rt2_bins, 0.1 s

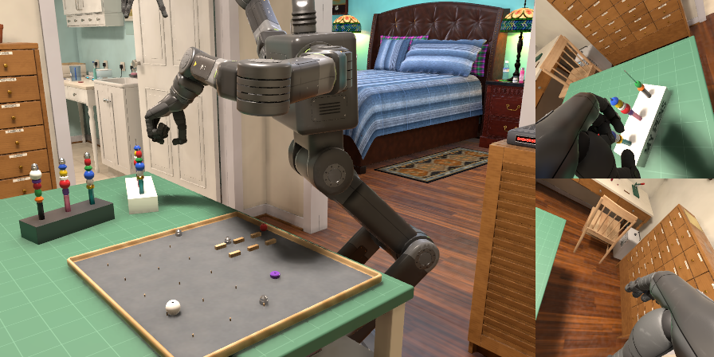R 417 -370 478, 0 0 -100, 100 0 0, 96, tips 15 -12 123, 21 106 124, 4 106 125, -13 107 122, -28 104 102. L 404 98 152, 1 0 -100, -80 60 0, 13, tips 17 -27 106, 17 -67 108, 6 -44 74, -10 -40 66, -22 -39 60. Base. Camera 479 1350 423, -24 -93 -28, -97 26 -1

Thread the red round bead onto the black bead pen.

0 128 128 128 128 128 128 0 128 128 128 128 128 128 128 128 128 128 128 128 128 128 128 118 142 122 128 127 120 220 128 128 128 128 128 128 128 128 128 128 128 128 128 128 128 128 128 128
